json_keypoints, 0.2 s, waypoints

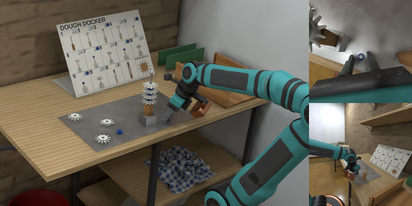R 392 40 842, 35 20 -91, 50 -87 0, 38. Camera -871 1191 1820, 67 -57 -48, -61 -79 8
{"arm": {"points": [350.3, 15.2, 951.9, 378.0, 64.9, 842.3, 407.0, 14.4, 842.2]}}

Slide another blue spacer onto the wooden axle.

{"arm": {"points": [350.1, 14.5, 950.1, 378.0, 64.1, 840.5, 406.9, 13.6, 840.4]}}
